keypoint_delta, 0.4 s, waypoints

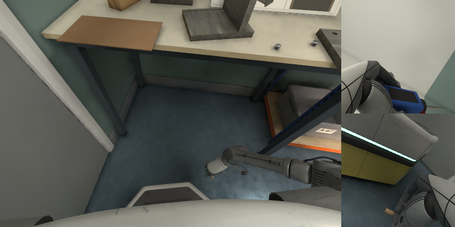R 232 947 215, 0 100 0, -95 0 -32, 0, tips 18 42 123, 20 59 124, 7 48 70, -11 45 62. L -29 -187 601, -57 59 57, -8 65 -75, 35, tips 14 -24 133, 23 -75 136, 7 -75 136, -13 -67 132. Base. Head -5 56. Camera 1064, 0 83 56, 100 0 0

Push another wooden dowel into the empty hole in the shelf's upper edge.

R500460499t501506498i501495498m500500500r500500500 L501460499500490512498509489t514441466i498536484m499523491r501506498 B500500500
